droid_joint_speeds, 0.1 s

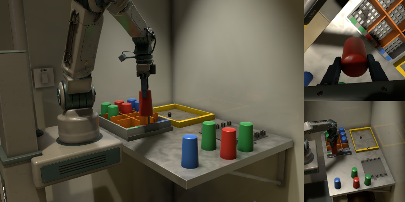R joints -80 -34 -64 137 -35 64 77, 333 -24 196, 0 -1 -100, 63 77 -1, 47. Torso joints 572. Base. Camera -288 -1002 413, 54 81 -21, 83 -56 -3

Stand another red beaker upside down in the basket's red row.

[-0.69, 0.45, -0.25, -0.15, 0.33, -0.27, 0.25, 0.60, -0.002, 0.000, 0.000, 0.00]
